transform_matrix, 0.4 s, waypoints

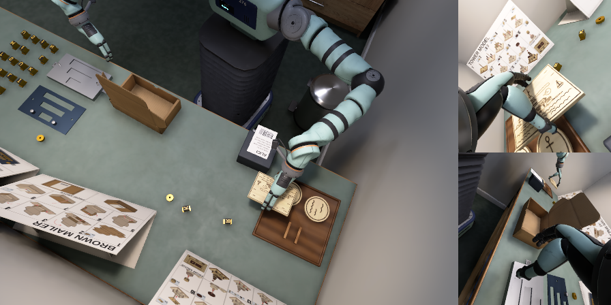R 517 -296 129, 0 0 -100, 22 98 0, 62, tips 12 2 105, 17 77 106, 3 76 105. L 569 487 116, 3 1 -100, -98 -18 -3, 81, tips 13 9 103, 19 -103 97, 3 -94 104. Base. Camera 860 437 1022, -32 -15 -93, -59 80 8
right matrix: -0.976 0.218 0.001 0.517 0.218 0.976 0.003 -0.296 0.000 0.003 -1.000 0.129; gripper: 0.062; thumb: 0.012 0.002 0.105; index: 0.017 0.077 0.106; middle: 0.003 0.076 0.105
left matrix: 0.179 -0.983 0.031 0.569 -0.984 -0.179 0.007 0.487 -0.002 -0.032 -0.999 0.116; gripper: 0.081; thumb: 0.013 0.009 0.103; index: 0.019 -0.103 0.097; middle: 0.003 -0.094 0.104
base: 0.000 0.000 0.000

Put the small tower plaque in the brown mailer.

right matrix: -0.976 0.218 0.002 0.517 0.218 0.976 0.004 -0.296 -0.001 0.004 -1.000 0.129; index: 0.018 0.077 0.106
left matrix: 0.161 -0.987 0.023 0.539 -0.987 -0.161 0.000 0.388 0.004 -0.023 -1.000 0.115; gripper: 0.080; thumb: 0.013 -0.001 0.106; index: 0.020 -0.103 0.097; middle: 0.004 -0.083 0.105
